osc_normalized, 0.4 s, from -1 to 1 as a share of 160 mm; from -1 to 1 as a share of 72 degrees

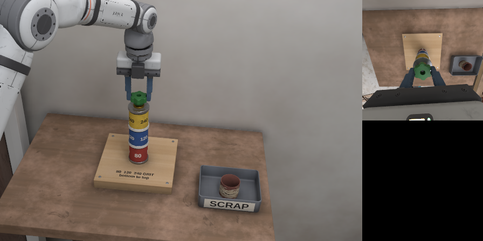R 601 -267 1032, 0 0 -100, 6 -100 0, 42. Camera -427 -406 1695, 81 2 -58, 6 -100 6

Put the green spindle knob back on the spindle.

[0.001, -0.002, -0.001, 0.000, 0.000, -0.165, 0.00]
